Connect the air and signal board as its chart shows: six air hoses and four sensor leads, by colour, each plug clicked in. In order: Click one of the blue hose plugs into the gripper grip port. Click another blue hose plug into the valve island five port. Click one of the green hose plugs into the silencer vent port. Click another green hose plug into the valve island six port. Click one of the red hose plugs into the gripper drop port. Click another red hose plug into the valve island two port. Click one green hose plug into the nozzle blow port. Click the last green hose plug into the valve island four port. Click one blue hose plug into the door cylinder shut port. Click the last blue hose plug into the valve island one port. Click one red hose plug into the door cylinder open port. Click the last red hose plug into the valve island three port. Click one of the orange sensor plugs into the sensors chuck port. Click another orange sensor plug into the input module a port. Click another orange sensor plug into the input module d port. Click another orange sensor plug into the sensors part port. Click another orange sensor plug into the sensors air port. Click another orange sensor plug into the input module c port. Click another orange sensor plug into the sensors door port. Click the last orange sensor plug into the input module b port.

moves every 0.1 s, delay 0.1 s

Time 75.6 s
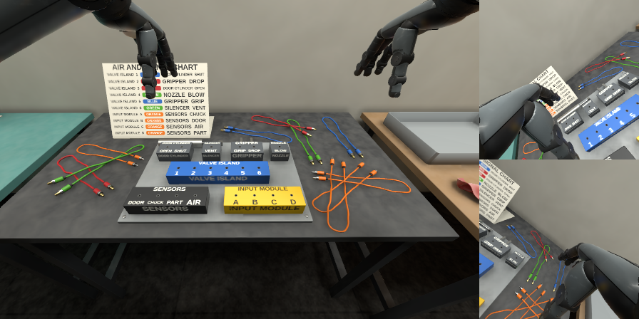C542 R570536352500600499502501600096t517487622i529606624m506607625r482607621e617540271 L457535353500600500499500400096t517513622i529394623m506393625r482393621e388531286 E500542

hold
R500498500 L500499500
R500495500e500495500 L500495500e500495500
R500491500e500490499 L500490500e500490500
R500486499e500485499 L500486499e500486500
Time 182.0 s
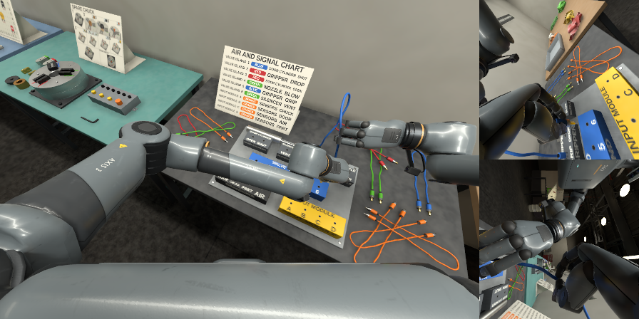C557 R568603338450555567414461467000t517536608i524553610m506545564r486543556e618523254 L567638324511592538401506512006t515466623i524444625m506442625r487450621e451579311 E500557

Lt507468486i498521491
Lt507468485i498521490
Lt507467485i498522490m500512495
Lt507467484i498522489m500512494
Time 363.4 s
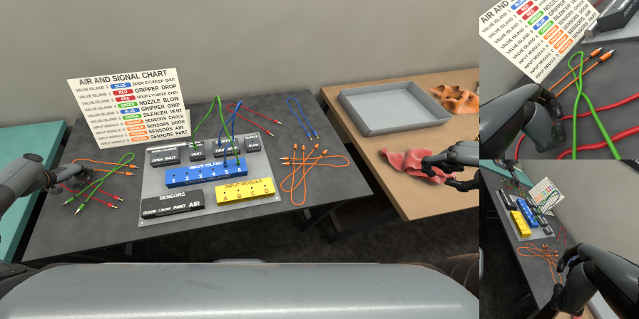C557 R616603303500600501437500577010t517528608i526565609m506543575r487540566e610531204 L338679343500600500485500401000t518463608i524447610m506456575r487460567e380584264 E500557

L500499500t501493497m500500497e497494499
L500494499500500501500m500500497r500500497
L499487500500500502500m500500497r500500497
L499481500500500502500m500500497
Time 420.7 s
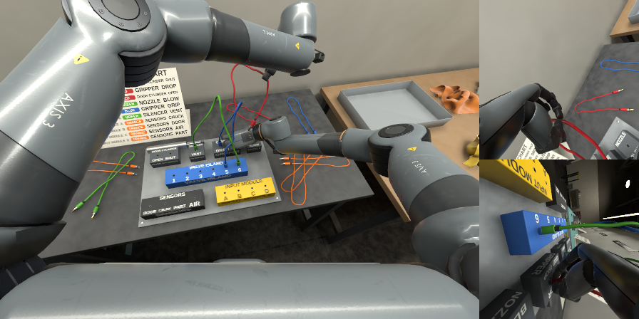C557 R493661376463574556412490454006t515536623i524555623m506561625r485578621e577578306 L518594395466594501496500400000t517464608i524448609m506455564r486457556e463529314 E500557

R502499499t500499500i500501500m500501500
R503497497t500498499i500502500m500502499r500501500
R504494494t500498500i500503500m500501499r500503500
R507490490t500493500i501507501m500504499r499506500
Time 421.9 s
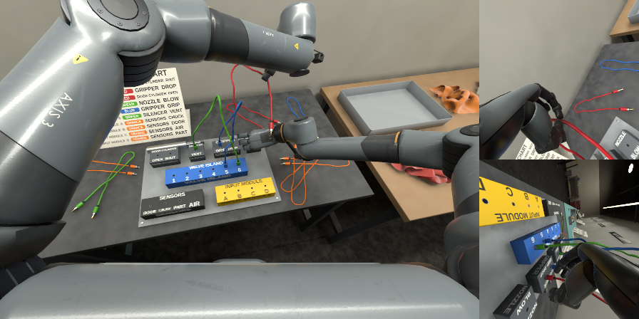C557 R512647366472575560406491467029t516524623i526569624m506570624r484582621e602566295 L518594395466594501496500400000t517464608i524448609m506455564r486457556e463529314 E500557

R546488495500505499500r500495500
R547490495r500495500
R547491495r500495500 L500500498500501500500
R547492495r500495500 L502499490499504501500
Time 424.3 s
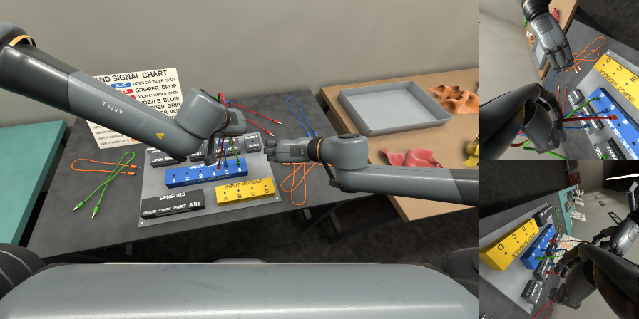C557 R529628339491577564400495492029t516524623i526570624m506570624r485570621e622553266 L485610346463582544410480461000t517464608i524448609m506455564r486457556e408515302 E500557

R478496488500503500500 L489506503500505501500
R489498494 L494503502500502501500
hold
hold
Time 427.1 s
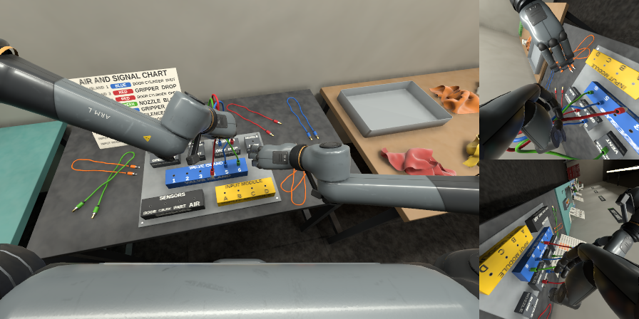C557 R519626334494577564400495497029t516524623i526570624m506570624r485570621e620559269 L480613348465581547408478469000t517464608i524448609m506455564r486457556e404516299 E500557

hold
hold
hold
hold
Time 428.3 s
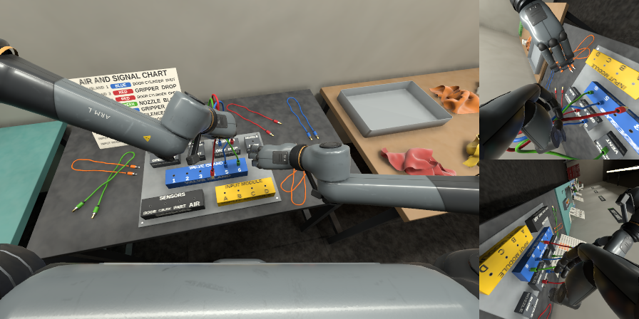C557 R519626334494577564400495497029t516524623i526570624m506570624r485570621e620559269 L480613348465581547408478469000t517464608i524448609m506455564r486457556e404516299 E500557

hold
hold
hold
hold
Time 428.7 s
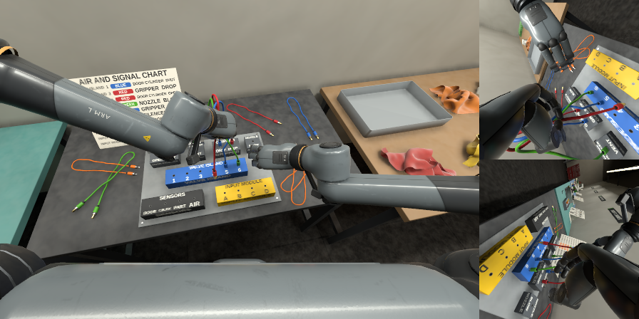C557 R519626334494577564400495497029t516524623i526570624m506570624r485570621e620559269 L480613348465581547408478469000t517464608i524448609m506455564r486457556e404516299 E500557

R481504496497500500500t500499500r500498500e492514513
R462509492494500499500t501508499i500496500m500498500
R454511491494500499500t500501500i500499500
R454511492494500499500t501507499i500497500r500499500
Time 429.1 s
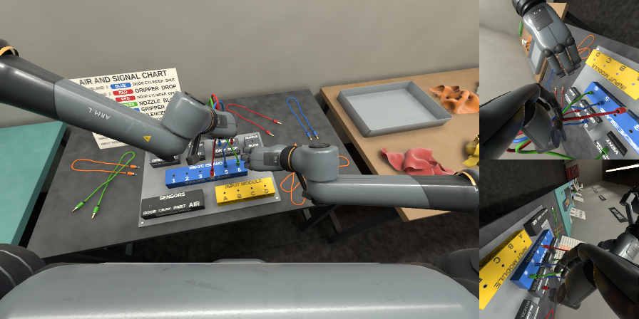C557 R511628332494580560400495497028t517525623i526569624m506569624r485569621e616565275 L480613348465581547408478469000t517464608i524448609m506455564r486457556e403516300 E500557

R455511491494500499500t502518494i499490497m500494498
R457511490494500499500t500503500i500498500m500499500
R461512493494500499500t501510498i500494499m500496499
R465514498495500500500t499488503i500506502m500502501
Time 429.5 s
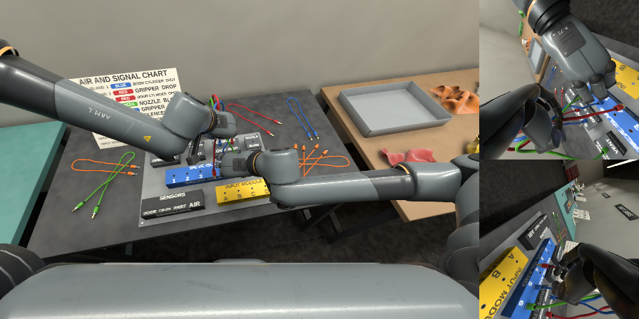C557 R491634328496585553400497498008t518538620i525561623m506565623r486568621e603576289 L480613348465581547408478469000t517464608i524448609m506455564r486457556e404516299 E500557

R472517503497500500500t499490502m500502501
R479519507e478512510
R486517509
R490513507
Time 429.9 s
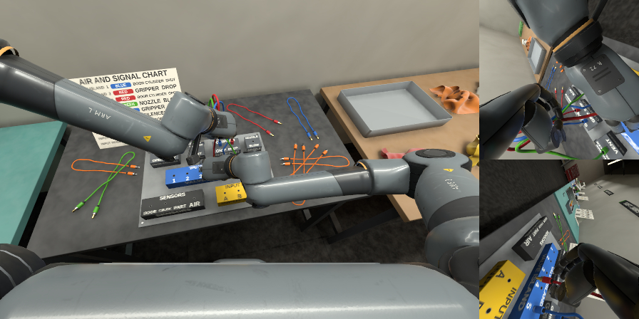C557 R479641329497587548400498498023t517528623i525567625m506567624r486568621e591583295 L480613348465581547408478469000t517464608i524448609m506455564r486457556e404516299 E500557

R495508503
hold
hold
hold
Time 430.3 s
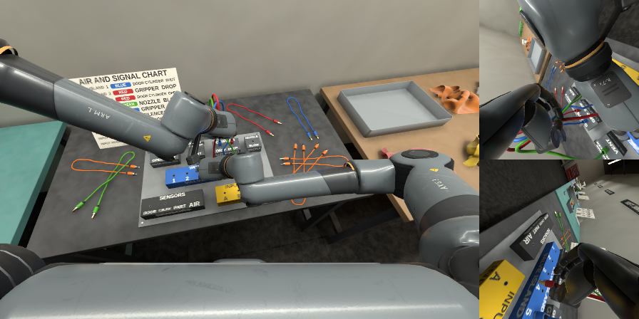C557 R476645331497587549400497498024t516526623i525567625m506567625r486568621e588585296 L480613348465581547408478469000t517464608i524448609m506455564r486457556e404516299 E500557

hold
hold
hold
hold
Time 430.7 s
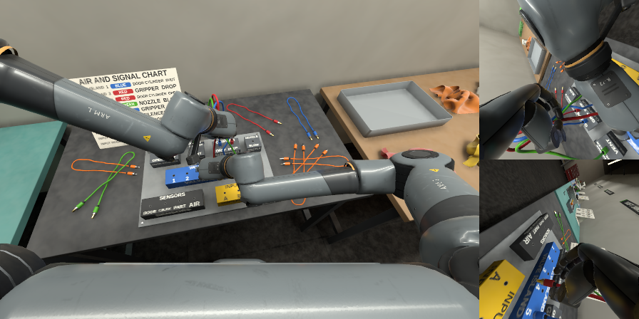C557 R476645331496587549400497498024t516526623i525567625m506567625r486568621e588585296 L480613348465581547408478469000t517464608i524448609m506455564r486457556e404516299 E500557

hold
hold
hold
hold
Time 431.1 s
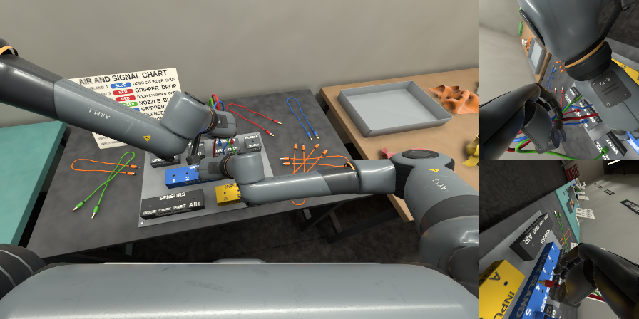C557 R476645331496587549400497498024t516526623i525567625m506567625r486568621e588585296 L480613348465581547408478469000t517464608i524448609m506455564r486457556e404516299 E500557

hold
hold
hold
hold
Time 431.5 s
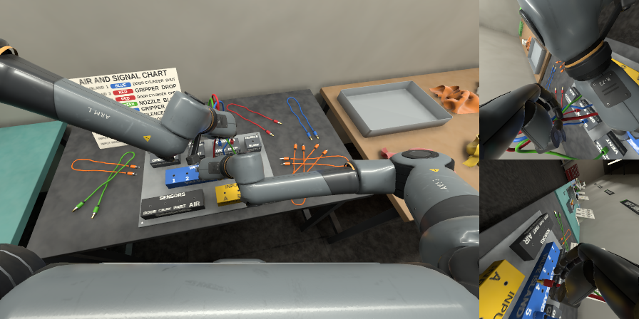C557 R476645331496587549400497498024t516526623i525567625m506567625r486568621e588585296 L480613348465581547408478469000t517464608i524448609m506455564r486457556e404516299 E500557

hold
hold
hold
hold
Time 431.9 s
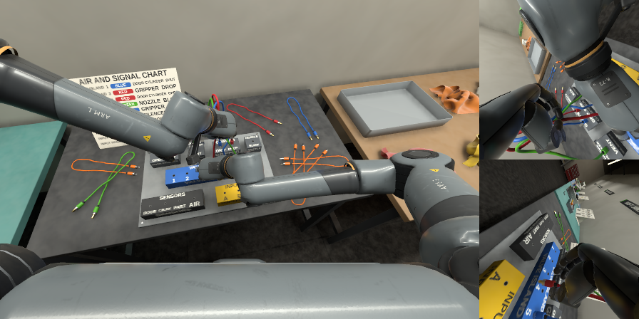C557 R476645331496587549400497498024t516526623i525567625m506567625r486568621e588585296 L480613348465581547408478469000t517464608i524448609m506455564r486457556e404516299 E500557

hold
hold
hold
hold
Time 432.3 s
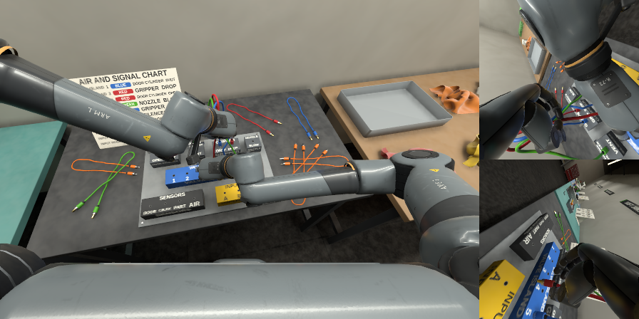C557 R476645331496587549400497498024t516526623i525567625m506567625r486568621e588585296 L480613348465581547408478469000t517464608i524448609m506455564r486457556e404516299 E500557

R499504503499500501500
R499508506
R498510507499501502500
R498510506499501502500
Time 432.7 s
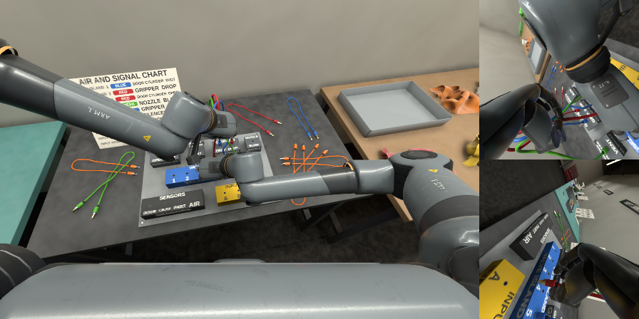C557 R476647332496588548400496498024t516526623i525567625m506567625r486568621e587586296 L480613348465581547408478469000t517464608i524448609m506455564r486457556e404516299 E500557

R499508505499500502500
R499505504
hold
hold
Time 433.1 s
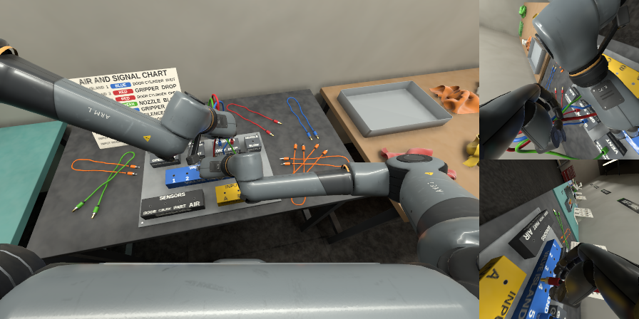C557 R475650335494588547400494499024t516526623i525567625m506567625r486568621e586588295 L480613348465581547408478469000t517464608i524448609m506455564r486457556e404516299 E500557

hold
R500500500t500505500i500495500m500495500r500495500
hold
Ri500495500m500495500
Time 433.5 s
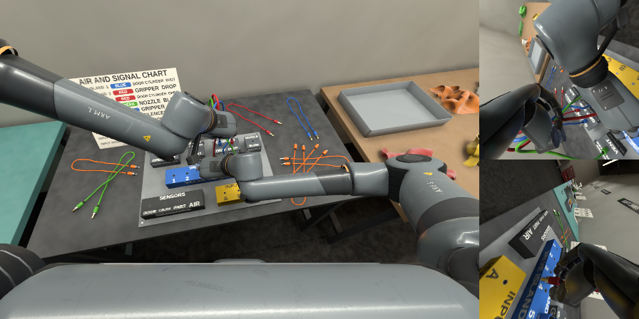C557 R475650335494588547400494499023t517527623i525567625m506566625r486567621e586588295 L480613348465581547408478469000t517464608i524448609m506455564r486457556e404516299 E500557

Rt500504500i500495500m500495500r500495500
Rt500503500i500495500m500495500r500495500
Rt500503500i499495500m500495500
Rt500499500i500499500m500495500r500495500
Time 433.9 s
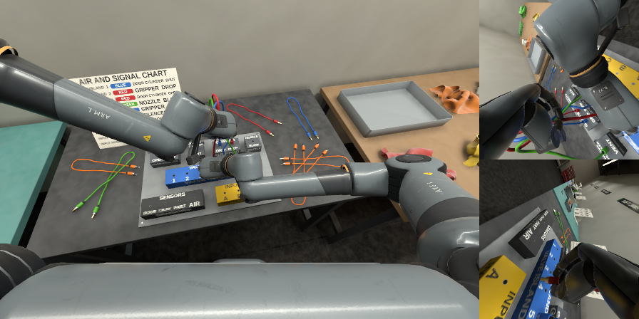C557 R475650335494588547400494499011t516532623i525560625m506560625r486560621e586588295 L480613348465581547408478469000t517464608i524448609m506455564r486457556e404516299 E500557

Rm500494500r500495500
Rt501508498i500494498m500498499r501494500
Rt503523492i499487495m500496497
Rt503525491i499486495
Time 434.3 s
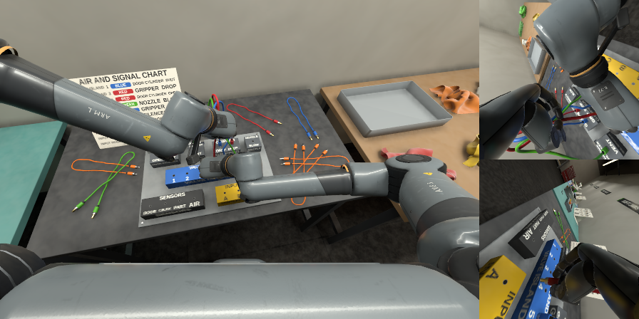C557 R475650335494588547400494498010t517531624i525559625m506555625r487554621e586588295 L480613348465581547408478469000t517464608i524448609m506455564r486457556e404516299 E500557

Rt503525490i499486494m500494496
Rt504525490i499484494m500492496
Rt504525490i499483493m500490496r500499500
Rt505526490i499482493
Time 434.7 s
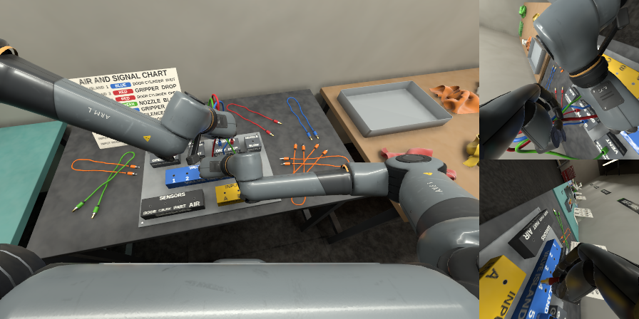C557 R475650335494588547400494498006t515535623i524558625m506557625r487552621e586588295 L480613348465581547408478469000t517464608i524448609m506455564r486457556e404516299 E500557

Rt505526489m500490495
Rt505527489i498481492
Rt505527488m500489494
Rt506528487
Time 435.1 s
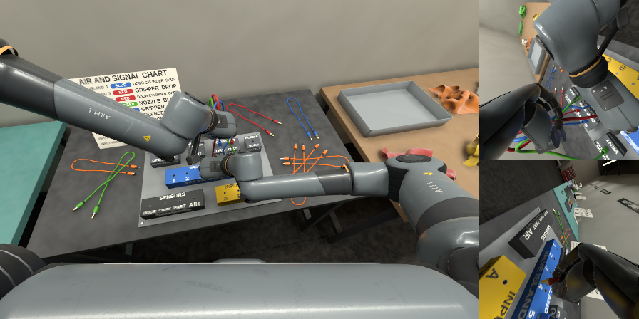C557 R475650335494588547400493498006t515535623i524558625m506557625r487551621e586588295 L480613348465581547408478469000t517464608i524448609m506455564r486457556e404516299 E500557

Rt506529487i498480491
hold
Rt506530486i498479490
Rm500488494
Rt506531485i498478490
Rt507532485
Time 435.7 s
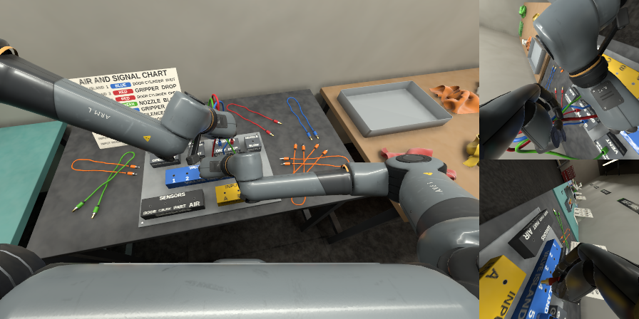C557 R475650335494588547400493499005t515535623i524558625m506557625r487551621e586588295 L480613348465581547408478469000t517464608i524448609m506455564r486457556e404516299 E500557

hold
Rt507533484i498477489
hold
Lt501494497i500505497m500500501r500500501
L500499500t500499498i500498498m500501505r500501504
Lt500506499i501490499m500502508r500503507
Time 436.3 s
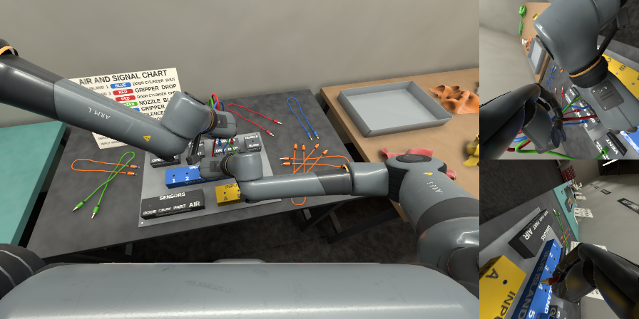C557 R475650335494588547400493498005t515536623i524558625m506557625r487551621e586588295 L480613348465581547408478469000t517464608i524448610m506455564r486457556e404516299 E500557

Lt500508500i501488500m500500506r500501506
Li501489501m500499506r500500506
Li500495500m500499504r500500505
hold
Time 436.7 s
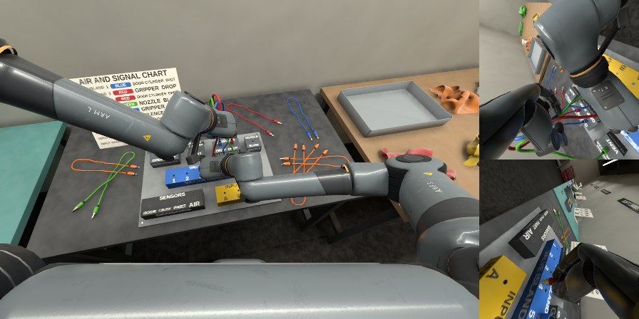C557 R475650335494588547400494499005t515536623i524558625m506557625r487551621e586588295 L480612348465581547408478469007t517470608i525437609m506456571r487459563e404516299 E500557

hold
hold
L500499499
L501496498
L503492497
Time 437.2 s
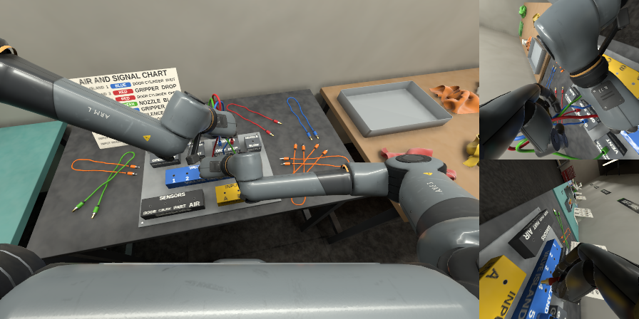C557 R475650335494588547400494498005t515536623i524558625m506557625r487551621e586588295 L480612348465581547408478469009t517472608i526436609m506456574r487460567e404516299 E500557

L505487494
L507482491
L506479490e503484492
L504479491e501483490
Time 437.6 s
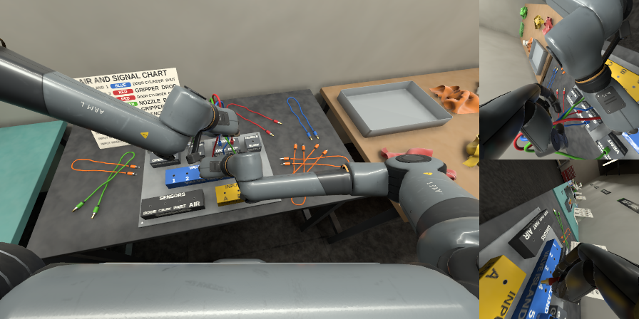C557 R475650335494588547400494498005t515536623i524558625m506557625r487551621e586588295 L482607345465581547408478469009t517472608i526436609m506456574r487460567e404512297 E500557

L497483499499498499500e497487488
Rt508533484m500487493 L488488511498497498500
R492499501502501501500 L479494524496496497500
R477499502504502503500 L473498536495495497500e488506494
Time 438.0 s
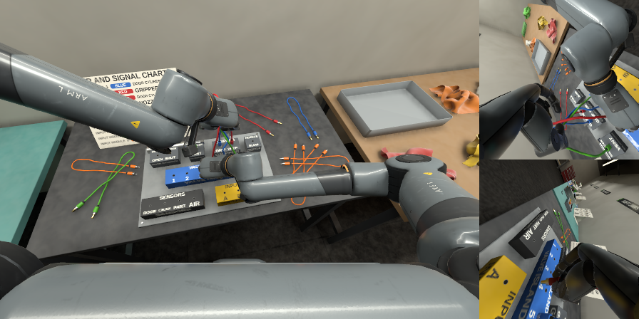C557 R475650335493588547400493498005t516536623i524558625m506557625r487551621e586588296 L481599345465582545408479467009t517472608i526436609m506456574r487460567e403507293 E500557

R468499503505503504500 L470500541496494496500e487513498
R465499503506503504500 L468501540496494496500e489512498
R466500503507502504500 L464500532496494496500e486512494
R470502502506502503500 L460500519496494496500e481512487
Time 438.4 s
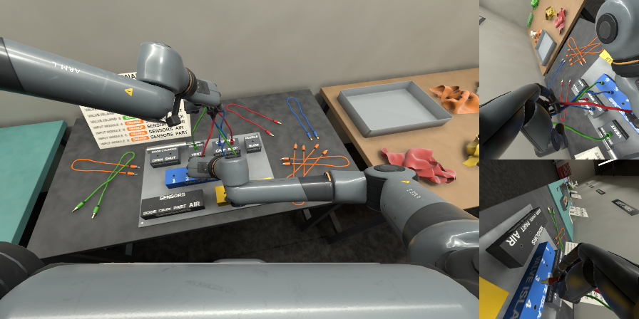C557 R463650336491584553401489502005t516536623i524558625m506557625r487551621e577597293 L468600361467587536410482461009t517472608i526436609m506456574r487460567e398511290 E500557

R475505501504502502500 L454500507496493496500e478509479
R481509500502501502500 L450500497496494496500i500500501e473512471
R487511500 L447501492496494496500
R493511500 L447502490496494496500
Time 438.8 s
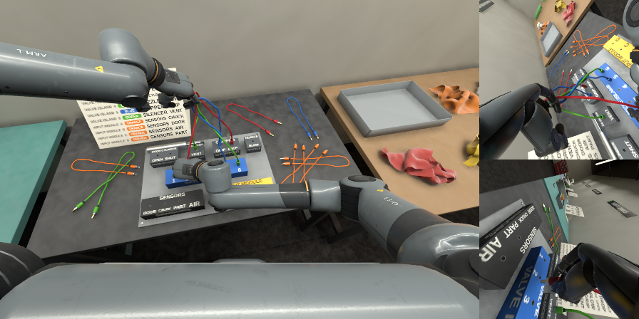C557 R452652338490581558401485503005t516536623i524558625m506557625r487551621e566603291 L449600365470591527412485454009t517472608i526435609m506456574r487460567e388516282 E500557

R498510500 L449502489496494496500
R500509500 L450501487496493496500
R500505500 L450501484496493496500
L451501481496494496500
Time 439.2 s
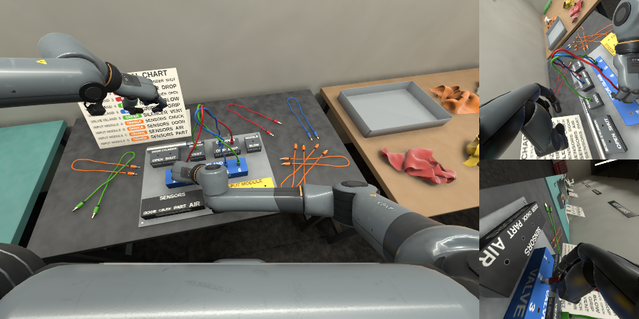C557 R449656338489580559401484503005t516536623i524558625m506557625r487551621e563605289 L426601360475595519416488447010t517472608i526435610m506456574r487460567e379520267 E500557

L451502479496494495500
L451502479496494495500
L453502477496494495500
L456502475496494495500
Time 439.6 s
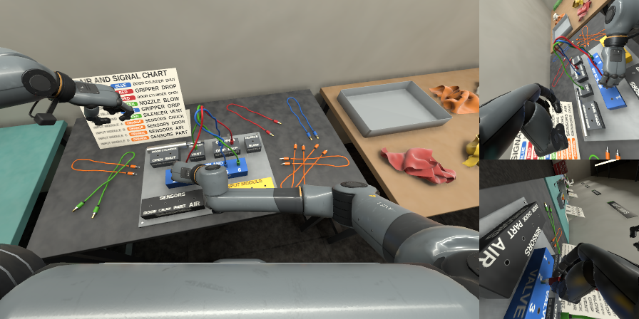C557 R449656338489580559401484503005t516536623i524558625m506557625r487551621e563606289 L405602351481597513420492440010t517472608i526435610m506456574r487460567e374526251 E500557

L461501470496494495500e498516466
L469501464496494495500e501518459
L479501458497494495500e505519454
L485502451497494495500
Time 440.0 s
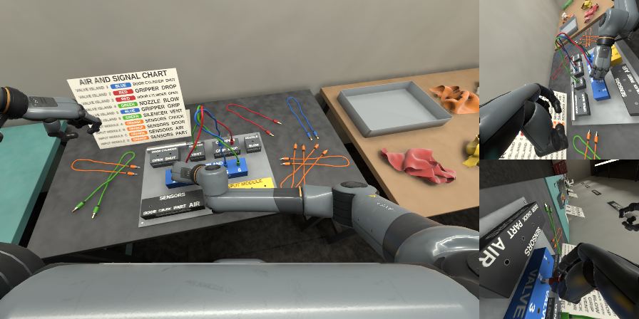C557 R449656338489580559401484503005t516536623i524558625m506557625r487551621e563606289 L389602338488599507425496434010t517472608i526435610m506456574r487460567e373532235 E500557

L490501450497494495500e514512454
L490501450496494495500e518498458
L489501458497495495500e517490469
Rt509532484i498476488 L489501471497496496500e513490479
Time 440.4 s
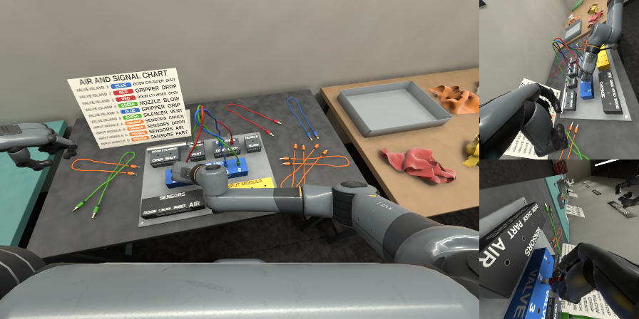C557 R449656338489580559401484503005t516536623i524558625m506557625r487551621e563606289 L383603316496600503432499427010t517472608i526435610m506456574r487460567e379537214 E500557

L492501484498497497500e506493493
L496501495
hold
hold
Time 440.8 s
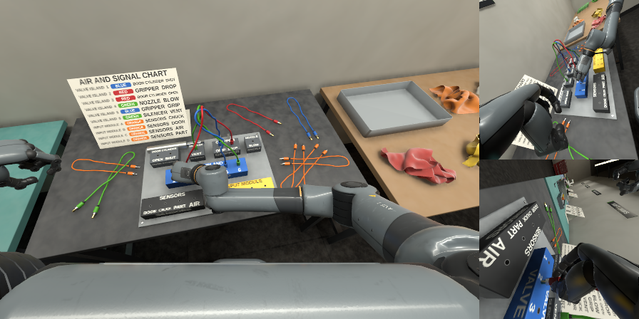C557 R449656338489580559401484503005t516536623i524558625m506557625r487551621e563606289 L380603307500600501435501424010t517472608i526435610m506456574r487460567e383534208 E500557

hold
R499502503502500500500
R497501505503500501500
R497502505
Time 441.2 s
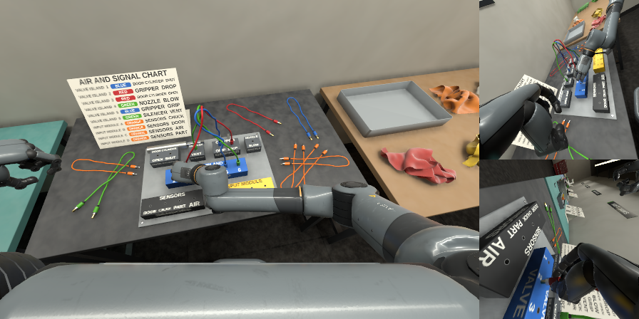C557 R449656338489579560401484503005t516536623i524558625m506557625r487551621e563606289 L380603307500600500435500424010t517472608i526435610m506456574r487460567e383534208 E500557

R498503504
R498503503
R498503503
R498503503
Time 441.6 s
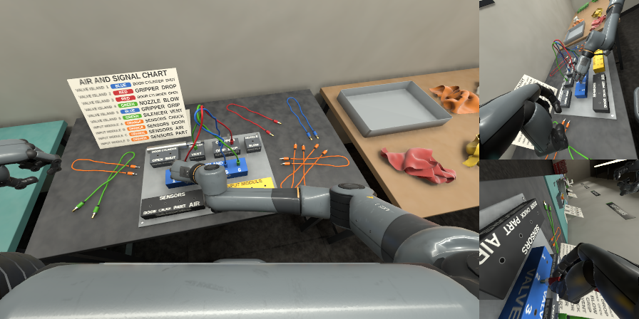C557 R448656340488578561401483502005t517536623i524558625m506557624r487551621e562606289 L380603307500600500435500424010t517472608i526435610m506456574r487460567e383534208 E500557

R499503504500500500500
R499503504
R498504504
R499505503
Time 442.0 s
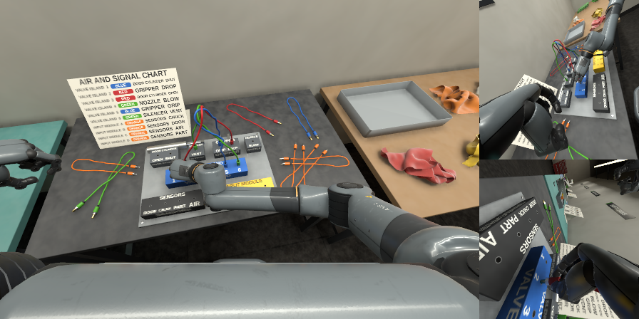C557 R447656341488578561401483502005t517536623i524558625m506557625r487551621e561606289 L380603307500600500435500424010t517472608i526435610m506456574r487460567e383534208 E500557

R501503500
R501504499
R501504500
R501504500t507532485
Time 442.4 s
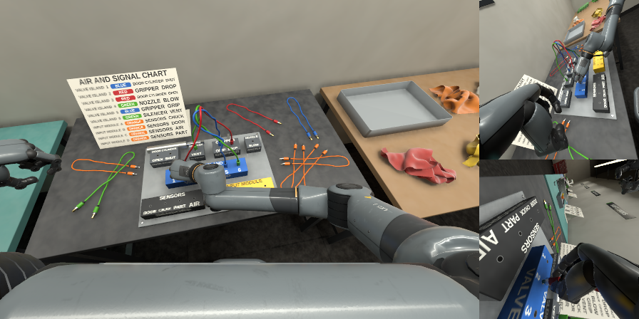C557 R447657341488578561401483502005t517535623i524558625m506556624r487551621e560607288 L380603307500600500435500424010t517472608i526435610m506456574r487460567e383534208 E500557

hold
hold
R501502501t505525490i498481491m500491495
R501500500t502509498i499493498m500497499
